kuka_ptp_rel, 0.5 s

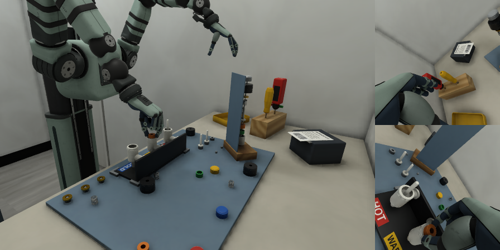R joints 160 20 -5 138 7 16 -17, 430 -262 101, 0 0 -100, 100 -1 0, 10, tips 13 24 105, 13 55 105, 5 37 54, -8 36 48. L joints 158 4 27 87 30 -34 -6, 571 115 318, 0 0 -100, -100 0 0, 81, tips 13 10 103, 18 -89 104, 3 -89 105, -11 -90 102. Torso joints 651. Base. Camera 691 -817 352, -25 91 -34, 96 27 2

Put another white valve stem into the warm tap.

R: PTP_REL {A1 3.98, A2 -3.06, A3 2.21, A4 -1.30, A5 1.21, A6 -5.82, A7 3.80}
R: GRIP(19.4)
R: SET_thumb({thumb_x -0.1, thumb_y -7.1, thumb_z 0.0})
R: SET_index({index_x -0.1, index_y 6.8, index_z 0.2})
R: SET_middle({middle_x 0.0, middle_y -0.6, middle_z 5.4})
R: SET_ring({ring_x 0.0, ring_y -1.1, ring_z 5.8})
L: PTP_REL {A1 0.03, A2 0.05, A3 -0.01, A4 0.06, A5 -0.01, A6 0.03, A7 -0.02}
